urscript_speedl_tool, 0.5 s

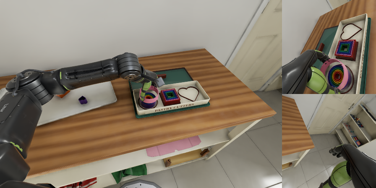R 527 245 142, 0 100 1, 63 -1 78, 96, tips 15 -12 123, 21 106 124, 4 106 125, -13 107 122, -28 104 102. L 34 435 401, 0 100 0, -57 0 -82, 81, tips 15 1 125, 23 -95 126, 6 -94 125, -10 -43 56, -22 -42 51. Base. Head 10 48. Camera 515, 0 75 67, 100 0 0

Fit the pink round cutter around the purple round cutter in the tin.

speedl(in_tool([0.000, 0.000, 0.000, 0.00, 0.00, 0.00]), a=5) # right
rq_move(0) # right
set_thumb([0.000, 0.000, 0.000]) # right
set_index([0.000, 0.000, 0.000]) # right
set_middle([0.000, 0.000, 0.000]) # right
set_ring([0.000, 0.000, 0.000]) # right
set_little([0.000, 0.000, 0.000]) # right
speedl(in_tool([0.000, 0.002, 0.008, 0.00, 0.00, 0.00]), a=5) # left
rq_move(80) # left
set_thumb([0.000, 0.000, 0.000]) # left
set_index([0.000, 0.000, 0.000]) # left
set_middle([0.000, 0.000, 0.000]) # left
set_ring([0.000, 0.000, 0.000]) # left
set_little([0.000, 0.000, 0.000]) # left
set_base([0.000, 0.000, 0.000])
set_head([0.00, 0.00])
